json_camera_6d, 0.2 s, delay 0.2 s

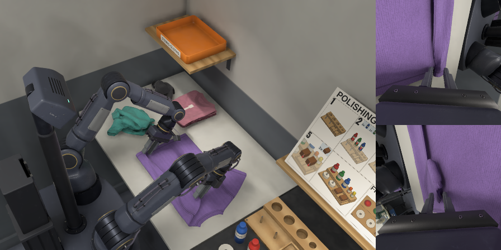R 43 281 1637, -53 79 31, 64 13 76, 22. L -178 115 1796, -56 78 29, -62 -16 -77, 26. Base. Camera 1404, 3 -70 -72
{"right": {"position": [0.043, 0.281, 1.637], "rotation": [-0.556, -0.604, 0.571, 0.638, 0.130, 0.759], "gripper": 0.022}, "left": {"position": [-0.178, 0.115, 1.796], "rotation": [0.549, 0.606, -0.576, -0.622, -0.165, -0.766], "gripper": 0.026}, "base": [0.000, 0.000, 0.000]}

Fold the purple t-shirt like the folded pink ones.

{"right": {"position": [0.066, 0.256, 1.633], "rotation": [-0.556, -0.604, 0.571, 0.639, 0.130, 0.759], "gripper": 0.028}, "left": {"position": [-0.154, 0.093, 1.795], "rotation": [0.549, 0.606, -0.576, -0.622, -0.165, -0.765], "gripper": 0.030}, "base": [0.000, 0.000, -0.001]}
